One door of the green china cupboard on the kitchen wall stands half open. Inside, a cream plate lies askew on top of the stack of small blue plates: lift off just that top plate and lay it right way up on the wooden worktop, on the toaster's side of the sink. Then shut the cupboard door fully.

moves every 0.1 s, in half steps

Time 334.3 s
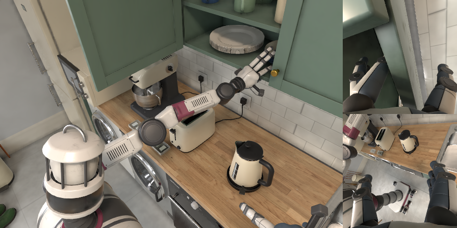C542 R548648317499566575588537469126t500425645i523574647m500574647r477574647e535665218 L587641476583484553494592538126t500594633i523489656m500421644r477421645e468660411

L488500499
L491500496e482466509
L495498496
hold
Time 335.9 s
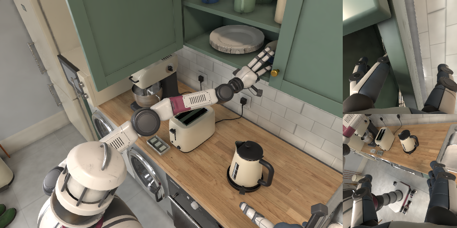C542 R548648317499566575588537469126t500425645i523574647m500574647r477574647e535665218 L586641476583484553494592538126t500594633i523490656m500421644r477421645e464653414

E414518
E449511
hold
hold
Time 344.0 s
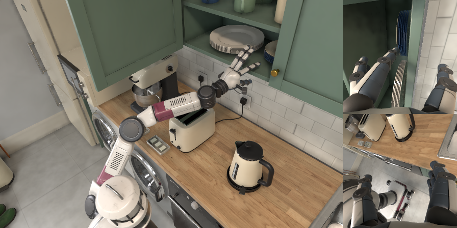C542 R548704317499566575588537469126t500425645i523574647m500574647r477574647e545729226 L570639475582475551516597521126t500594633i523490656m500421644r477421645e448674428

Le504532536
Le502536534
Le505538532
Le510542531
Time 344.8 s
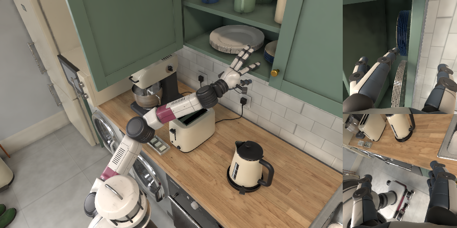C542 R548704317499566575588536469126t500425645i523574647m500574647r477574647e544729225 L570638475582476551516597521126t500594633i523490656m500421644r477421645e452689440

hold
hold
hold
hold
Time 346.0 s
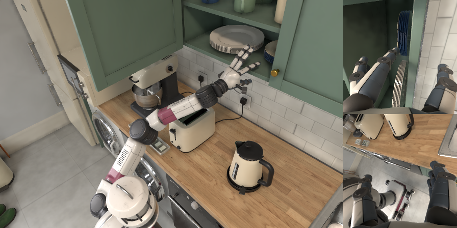C542 R549712318499567575588537469126t500425645i523574647m500574647r477574647e548738228 L570639475582476551516597521126t500594633i523490656m500421644r477421645e455695443

R501540502500500503500e516548513 Le512520508
R500540500e516548513 Le514520507
R499540498500498500500e515548511 Le515522506
R499538498e513546513 L500498500e517524504
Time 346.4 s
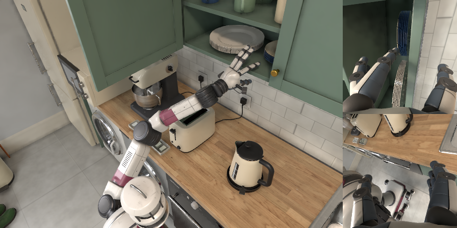C542 R549721318498567575587537469126t500425645i523574647m500574647r477574647e551749231 L570638475582476551516597521126t500594633i523490656m500421644r477421645e458699445

R499536498e515544511 Le518524503
R499532498e516542513 L500500500e518524503
R496528498e512536511 L500500500e516520500
R496522498502500499500e508528506 L500502500e513516500
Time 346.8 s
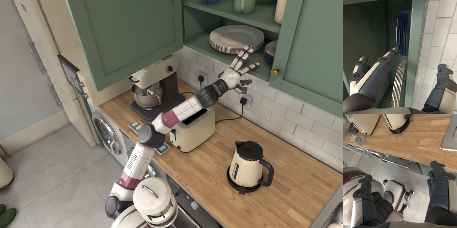C542 R549728318498566575587537469126t500425645i523574647m500574647r477574647e554758234 L571639475582476551516597521126t500594633i523490656m500421644r477421645e462704445

R497516497e503522503 L500500500e510512500
R497510497e501514502 L501502502e508508501
R497506497 L501504502
hold
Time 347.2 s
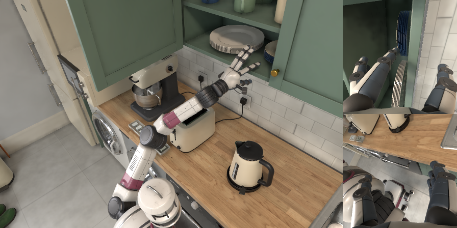C542 R548731317499566575588537469126t500425645i523574647m500574647r477574647e554761234 L570639475582475551516596521126t500594633i523490656m500421644r477421645e463706445

R500500500500500500500 L501502502
hold
hold
L526514500494502499500
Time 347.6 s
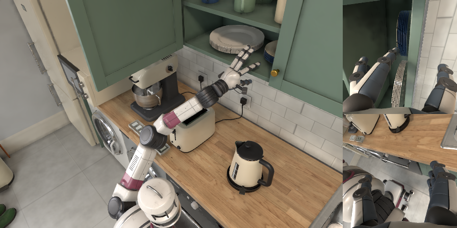C542 R548731317499566575588537469126t500425645i523574647m500574647r477574647e554761234 L571639475582475551516596521126t500594633i523490656m500421644r477421645e463706445

L548522499490504500500
L553526505493504501500
L541520515
L528512521498500501500
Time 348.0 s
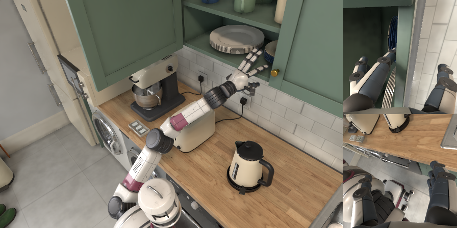C542 R548731317499566575588537469126t500425645i523574647m500574647r477574647e554761234 L580643477584478550516597516126t500594633i523490656m500421644r477421645e471707440

L523508515497498503500
L516508507
L508506506500500503500
hold
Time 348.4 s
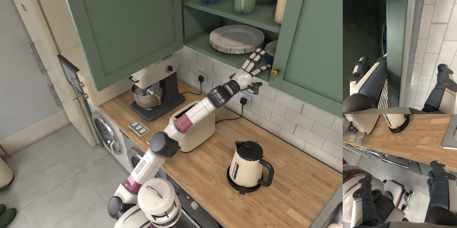C542 R548731317499566575588537469126t500425645i523574647m500574647r477574647e554761234 L583644479584480551515598515126t500594633i523490656m500421644r477421645e476708434

L501502502498500501500
hold
hold
L504500502503500497500
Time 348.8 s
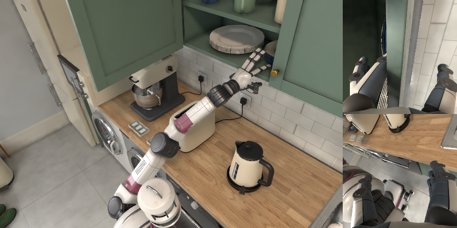C542 R548731317499566575588537469126t500425645i523574647m500574647r477574647e554761234 L583645479584481551514598514126t500594633i523489656m500421644r477421645e476707434

L508500504503500495500
L509500505
L509500505
L509500505
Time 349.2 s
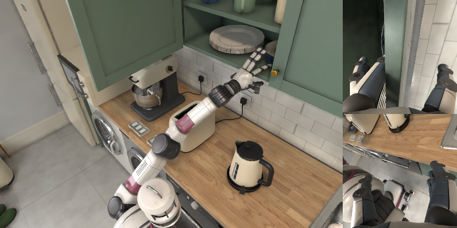C542 R548731317499566575588537469126t500425645i523574647m500574647r477574647e554761234 L585644479584478550516597515126t500594633i523489656m500421644r477421645e478708431

L507502505
L507502505
L505504506
Le512500480
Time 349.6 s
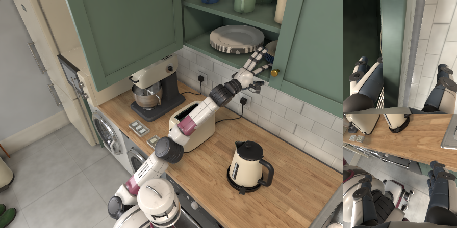C542 R548731317499566575588537469126t500425645i523574647m500574647r477574647e554761234 L586644480584478550516598515126t500594633i523489656m500421644r477421645e481708427

L504504505e510500484
hold
hold
R500500503
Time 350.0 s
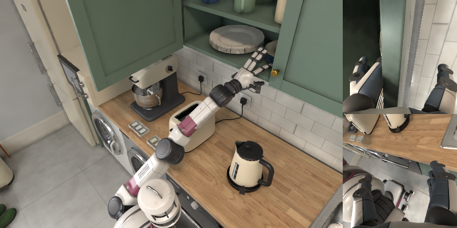C542 R548731317499566575588537469126t500425645i523574647m500574647r477574647e554761234 L586644480584479550516598515126t500594633i523489656m500421644r477421645e482708425

hold
L503502503
L503500503
L501498502503498497500
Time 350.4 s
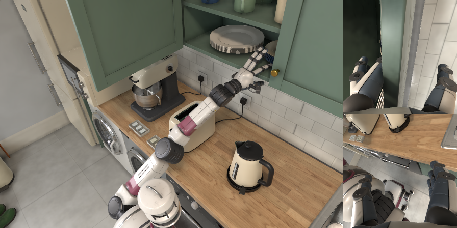C542 R548731317499566575588537469126t500425645i523574647m500574647r477574647e554761234 L586644480584479551516598515126t500594633i523489656m500421644r477421645e481708425

L504494502505498496500
Re499500498 L504494505505500493500e504506502
L503492503506500492500e502512509
L507500505505500493500e501512514
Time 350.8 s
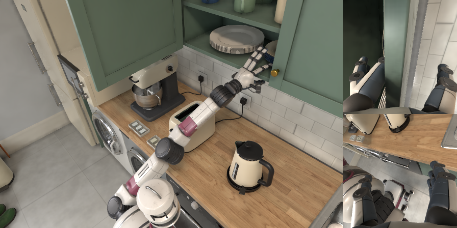C542 R548731317499566575588537469126t500425645i523574647m500574647r477574647e554761234 L586643480583475550519597517126t500594633i523494655m500421644r477421645e482709426

L501494502503500495500
hold
hold
hold
hold
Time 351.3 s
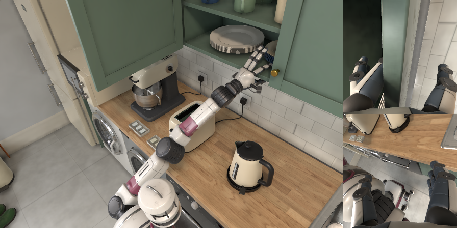C542 R548731317499566575588537469126t500425645i523574647m500574647r477574647e554761234 L586643480582472550521596519126t500594633i523497654m500421644r477421645e482709427

hold
L501498502502500496500
L501496502504500492500t500501500
L500494500504500492500
